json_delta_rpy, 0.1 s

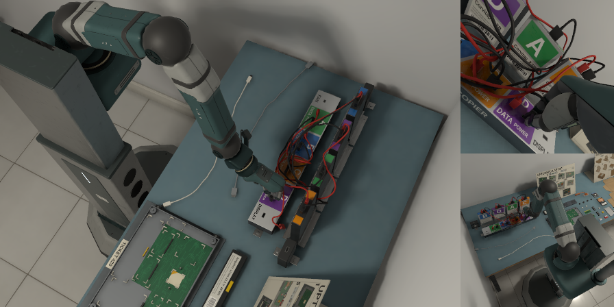R 30 -553 58, -9 -10 -99, 3 -99 10, 0, tips 16 36 126, 16 53 126, 6 45 63. Base. Camera -459 -809 1431, 36 28 -89, 49 -87 -7

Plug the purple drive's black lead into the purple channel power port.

{"arm": {"position": {"x": 0.5, "y": -0.1, "z": 1.2}}}
